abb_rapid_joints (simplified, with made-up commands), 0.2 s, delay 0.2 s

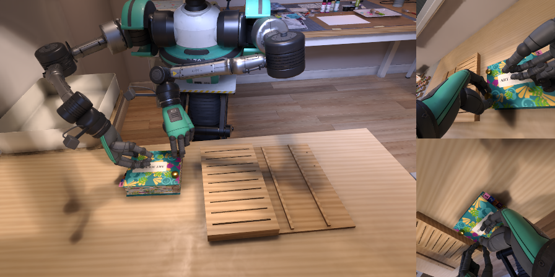R joints 87 55 -79 100 -72 72 -60, 506 -92 82, -15 92 -35, 6 -35 -94, 11, tips 15 34 125, 23 60 125, 6 60 126, -10 40 66, -21 39 60. L joints 108 14 -102 111 61 -100 126, 455 -20 66, 1 0 -100, -87 -49 0, 12, tips 15 -31 124, 24 -58 125, 7 -59 125, -10 -42 56, -22 -42 51. Torso joints 173. Base. Camera 990 154 570, -76 -11 -64, -12 99 -3
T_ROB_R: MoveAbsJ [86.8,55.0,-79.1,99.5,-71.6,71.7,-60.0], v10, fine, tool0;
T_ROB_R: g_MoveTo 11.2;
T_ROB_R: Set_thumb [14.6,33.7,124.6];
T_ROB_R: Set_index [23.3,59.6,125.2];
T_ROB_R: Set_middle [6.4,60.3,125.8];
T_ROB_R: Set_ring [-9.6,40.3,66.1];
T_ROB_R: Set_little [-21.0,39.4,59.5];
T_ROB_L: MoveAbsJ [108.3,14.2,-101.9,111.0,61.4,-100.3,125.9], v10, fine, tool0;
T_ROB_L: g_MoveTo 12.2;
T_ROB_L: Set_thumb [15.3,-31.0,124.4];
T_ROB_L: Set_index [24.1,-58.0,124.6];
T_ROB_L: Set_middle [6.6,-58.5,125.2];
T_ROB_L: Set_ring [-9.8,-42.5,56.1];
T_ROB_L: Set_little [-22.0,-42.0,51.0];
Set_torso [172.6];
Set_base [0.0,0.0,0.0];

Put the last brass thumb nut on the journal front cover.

T_ROB_R: MoveAbsJ [86.1,55.1,-79.1,99.2,-71.2,71.2,-60.9], v30, fine, tool0;
T_ROB_R: g_MoveTo 14.3;
T_ROB_R: Set_thumb [14.7,33.9,124.2];
T_ROB_R: Set_middle [7.1,67.2,126.8];
T_ROB_R: Set_ring [-9.7,40.4,65.7];
T_ROB_R: Set_little [-20.8,39.4,59.7];
T_ROB_L: MoveAbsJ [108.0,14.1,-102.2,110.8,61.0,-100.1,126.0], v10, fine, tool0;
T_ROB_L: g_MoveTo 0.3;
T_ROB_L: Set_thumb [15.4,-42.3,121.2];
T_ROB_L: Set_index [23.2,-55.1,123.6];
T_ROB_L: Set_middle [6.0,-50.8,121.6];
T_ROB_L: Set_ring [-9.9,-42.0,56.3];
T_ROB_L: Set_little [-21.5,-41.3,51.2];
Set_base [0.0,0.1,0.0];
